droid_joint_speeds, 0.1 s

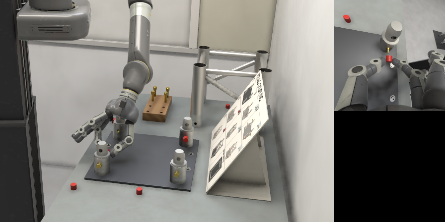R joints -51 90 -30 126 -109 -23 -15, 219 -135 54, -38 -56 -73, -92 28 26, 14, tips 0 -21 176, 30 106 170, 0 16 178, -30 106 170. Torso joints 982. Base. Camera 237 -1446 775, 12 91 -41, 99 -11 4

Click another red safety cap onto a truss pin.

[0.05, 0.01, -0.02, -0.01, 0.00, 0.02, -0.06, 1.00, 0.000, 0.000, 0.000, 0.000, 0.000, 0.000, 0.000, 0.000, 0.000, 0.000, 0.000, 0.000, 0.000, 0.000, 0.000, 0.00]
